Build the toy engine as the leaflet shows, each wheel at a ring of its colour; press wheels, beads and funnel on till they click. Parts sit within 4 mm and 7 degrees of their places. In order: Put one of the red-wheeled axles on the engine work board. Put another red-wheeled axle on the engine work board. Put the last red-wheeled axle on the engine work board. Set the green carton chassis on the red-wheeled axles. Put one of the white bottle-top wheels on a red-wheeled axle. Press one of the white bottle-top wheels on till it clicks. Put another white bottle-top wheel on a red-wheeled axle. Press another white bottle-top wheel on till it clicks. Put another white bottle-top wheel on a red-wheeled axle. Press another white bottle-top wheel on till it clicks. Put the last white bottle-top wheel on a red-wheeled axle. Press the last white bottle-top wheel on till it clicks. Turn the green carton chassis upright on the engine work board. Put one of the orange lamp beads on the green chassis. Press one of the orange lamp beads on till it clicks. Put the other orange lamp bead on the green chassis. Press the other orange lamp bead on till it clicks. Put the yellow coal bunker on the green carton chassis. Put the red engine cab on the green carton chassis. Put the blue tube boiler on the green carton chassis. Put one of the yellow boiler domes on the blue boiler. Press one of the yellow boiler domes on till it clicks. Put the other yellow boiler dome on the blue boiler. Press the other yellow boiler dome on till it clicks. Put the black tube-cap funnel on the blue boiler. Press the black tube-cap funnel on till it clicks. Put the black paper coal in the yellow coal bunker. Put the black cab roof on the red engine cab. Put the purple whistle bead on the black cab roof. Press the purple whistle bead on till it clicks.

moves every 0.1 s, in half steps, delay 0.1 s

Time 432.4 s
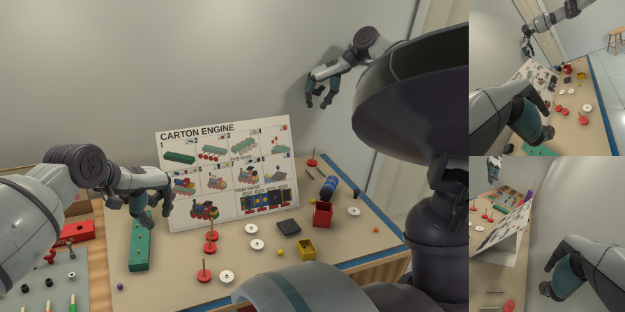C535 R575651542489599500401489506011t521536653i523581655m509554593e645613441 L456654405508599507436511424012t521465653i524420655m509445593e395613278

R504604507e496544498
R501602502e501542493
R500590500e497538495
R499572498e497534495
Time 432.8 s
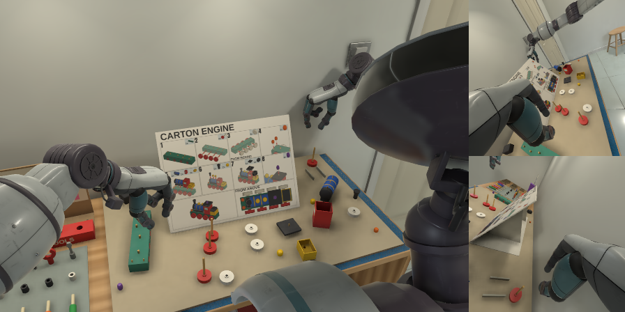C535 R576672543490599501401490506011t521536653i523581655m509554593e644622441 L456654405509599507436511424012t521465653i524420655m509445593e395613278

R499550498e496522498
R500530500
R500512500
R502506499
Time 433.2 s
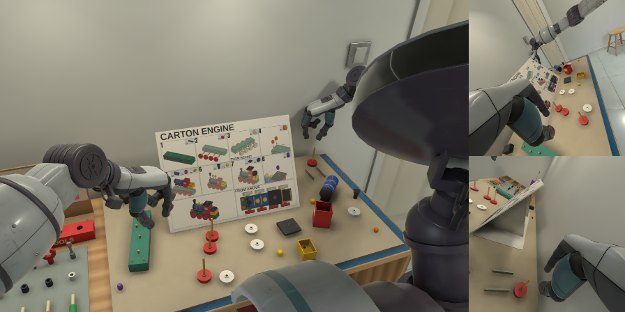C535 R576679543490599501401490506011t521536653i523581655m509554593e643625440 L456654405509599507436511424012t521465653i524420655m509445593e395612278

hold
R500500500
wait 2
R503506494499502503500
R508512486499504503500
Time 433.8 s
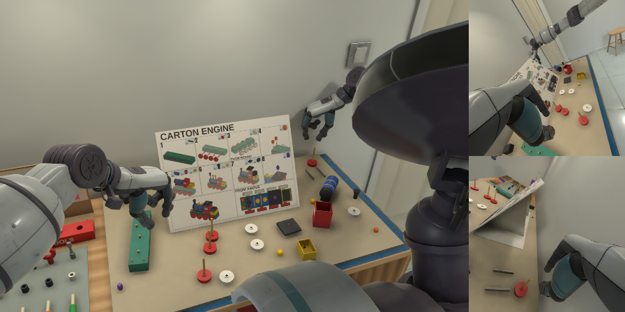C535 R576680542490599501401490506011t521536653i523581655m509554593e643626440 L456654405509599507436511424012t521465653i524420655m509445593e395613278

R511520480
R509524474501504502500
R504530475
R501526481
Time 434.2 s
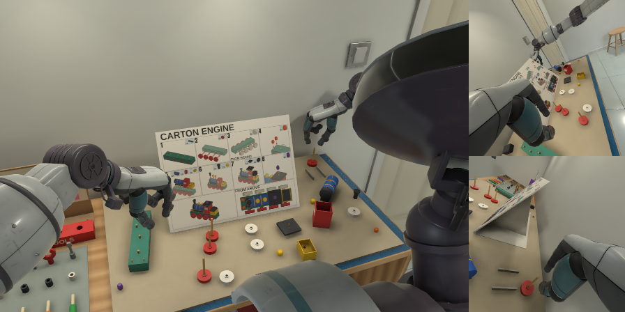C535 R577684538489599501401489509011t521536653i523581655m509554593e653630436 L456654405509599507436511424012t521465653i524420655m509445593e395613278

R498518488
R499512494
R501506497
hold
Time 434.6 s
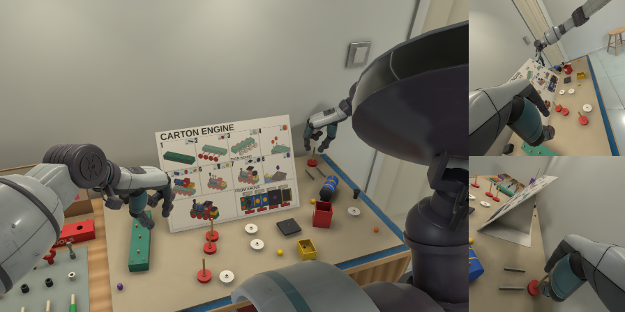C535 R577687536488599501401488510011t521536653i523581655m509554593e654632435 L456654405509599507436511424012t521465653i524420655m509445593e395612278

hold
hold
Rt500501500i500497500
Rt500504500i500494500
Ri500494500
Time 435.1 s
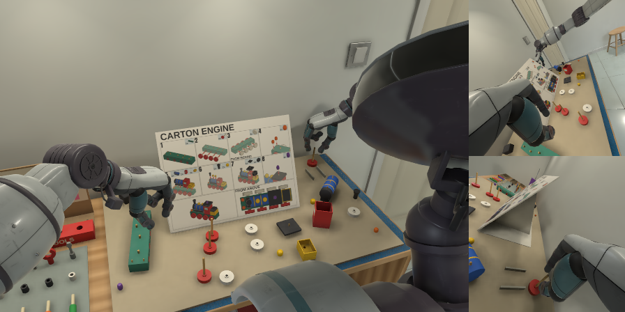C535 R577688535488599501401488509011t521536653i523580655m509554593e654632435 L456654405509599507436511424012t521465653i524420655m509445593e395612278

Rt500504500i501493500
Rt500504500i501493500
Rt500504500i501493500
Rt500504500i501493500
